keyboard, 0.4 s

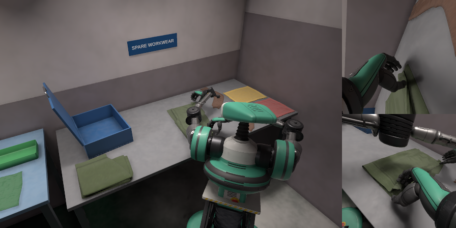R 248 967 1231, -32 92 -21, -73 -10 67, 45, tips 15 17 124, 21 77 125, 4 77 125, -12 77 122, -27 79 109. L 171 969 1659, -51 85 10, 20 22 -95, 40, tips 15 -19 124, 21 -74 125, 4 -75 125, -13 -75 122, -27 -76 109. Base. Camera 1003, -2 55 84, 100 4 0

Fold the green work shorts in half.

R> d16 r13 w3 i2 e1 l2 L> d15 r12 w3 i1 e3 l5 x1
